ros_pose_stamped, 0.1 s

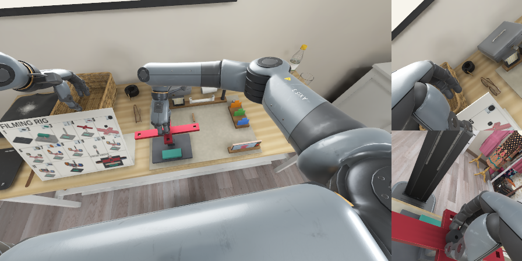R 476 53 172, 1 -1 -100, -95 30 -1, 19, tips 17 27 123, 25 63 124, 6 64 124, -13 41 59. L 510 300 359, 0 0 -100, -100 1 0, 49, tips 17 -14 123, 27 -80 125, 6 -80 125, -13 -40 67. Base. Head -10 58. Camera 118 -12 704, 52 -9 -85, -17 -98 0
right_pose: {position: {x: 0.4765, y: 0.0530, z: 0.1721}, orientation: {x: -0.591, y: 0.807, z: -0.006, w: 0.003}}
right_gripper: {position: 0.0195}
right_thumb: {thumb_x: 0.0169, thumb_y: 0.0273, thumb_z: 0.1235}
right_index: {index_x: 0.0249, index_y: 0.0627, index_z: 0.1241}
right_middle: {middle_x: 0.0056, middle_y: 0.0639, middle_z: 0.1243}
right_ring: {ring_x: -0.0134, ring_y: 0.0410, ring_z: 0.0585}
left_pose: {position: {x: 0.5096, y: 0.2998, z: 0.3588}, orientation: {x: 0.704, y: -0.710, z: 0.000, w: 0.001}}
left_gripper: {position: 0.0495}
left_thumb: {thumb_x: 0.0166, thumb_y: -0.0138, thumb_z: 0.1234}
left_index: {index_x: 0.0265, index_y: -0.0797, index_z: 0.1248}
left_middle: {middle_x: 0.0056, middle_y: -0.0799, middle_z: 0.1247}
left_ring: {ring_x: -0.0131, ring_y: -0.0403, ring_z: 0.0672}
base: {forward: 0.0000, left: 0.0000, turn_left: 0.000}
head: {pan: -0.174, tilt: 1.017}

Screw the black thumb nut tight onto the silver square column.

right_pose: {position: {x: 0.4753, y: 0.0545, z: 0.1724}, orientation: {x: -0.404, y: 0.915, z: -0.004, w: -0.002}}
right_gripper: {position: 0.0046}
right_thumb: {thumb_x: 0.0170, thumb_y: 0.0369, thumb_z: 0.1215}
right_index: {index_x: 0.0250, index_y: 0.0585, index_z: 0.1231}
right_middle: {middle_x: 0.0056, middle_y: 0.0597, middle_z: 0.1230}
right_ring: {ring_x: -0.0133, ring_y: 0.0415, ring_z: 0.0575}
left_pose: {position: {x: 0.5096, y: 0.2999, z: 0.3589}, orientation: {x: 0.704, y: -0.710, z: 0.000, w: 0.000}}
left_thumb: {thumb_x: 0.0167, thumb_y: -0.0143, thumb_z: 0.1234}
left_index: {index_x: 0.0265, index_y: -0.0802, index_z: 0.1248}
left_middle: {middle_x: 0.0056, middle_y: -0.0803, middle_z: 0.1247}
left_ring: {ring_x: -0.0131, ring_y: -0.0403, ring_z: 0.0674}
head: {pan: -0.175, tilt: 1.015}
